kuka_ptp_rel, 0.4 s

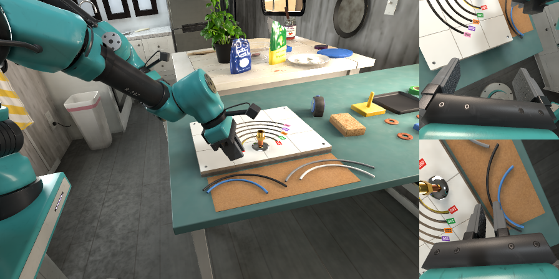R joints -22 45 100 -65 41 -85, 719 -58 965, 41 -18 -89, -41 -91 0, 16. L joints -14 18 120 16 10 141, 566 144 1048, 51 -46 -73, -56 -82 12, 94. Camera 572 -525 1327, 14 83 -54, 97 -23 -10

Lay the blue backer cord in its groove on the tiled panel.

R: PTP_REL {A1 4.20, A2 2.53, A3 -0.40, A4 -4.61, A5 -2.87, A6 1.60}
